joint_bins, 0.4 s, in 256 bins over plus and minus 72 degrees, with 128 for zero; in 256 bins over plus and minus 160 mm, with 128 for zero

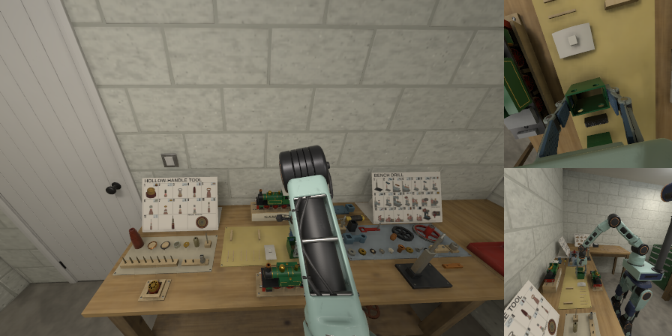R joints -5 48 -20 99 25 36 60, 537 -85 46, 1 -1 -100, 100 4 1, 71. Torso joints 453. Base. Camera 11 132 761, 88 -3 -48, -3 -100 0

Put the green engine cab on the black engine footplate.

128 127 128 128 128 128 128 110 128 128 128 128
